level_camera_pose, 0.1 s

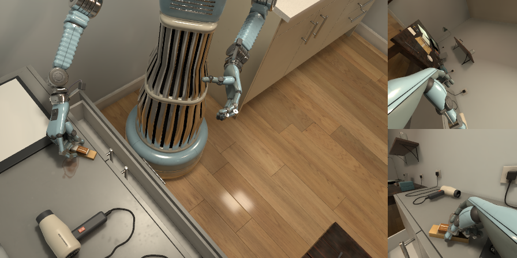R -221 1183 629, 62 77 -17, -27 0 -96, 15, tips 17 61 127, 17 116 127, 7 70 81, -9 63 72, -21 60 63. L 220 972 746, -91 -12 -40, -39 -10 92, 108, tips 16 -23 126, 25 -155 127, 7 -155 127, -11 -156 122, -28 -156 103. Camera 1709, 13 84 53, 99 -16 0
R445796407562577483473500404015t500500500i500500500m500500500r500500500l500500500 L555743436409488460461490592108t500500500i500500500m500500500r500500500l500500500

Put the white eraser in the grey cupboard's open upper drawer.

R445797407562577483473500404014t499501500m501499500l501499500
